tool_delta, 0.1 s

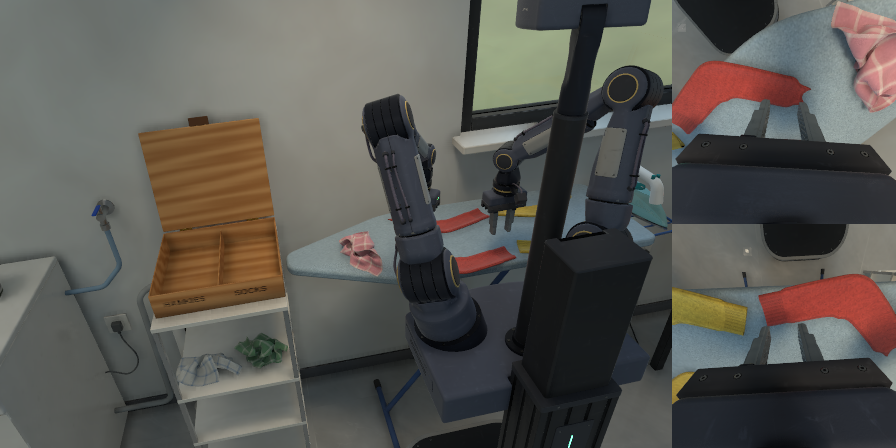R 418 769 1151, 0 100 -1, -97 0 -23, 36. L 184 757 1168, 0 100 0, -87 0 48, 36. Base. Camera 1745, -4 53 85, 100 7 0

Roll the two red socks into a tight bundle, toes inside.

R502509530499499499500 L494496535500500504500 B500500500
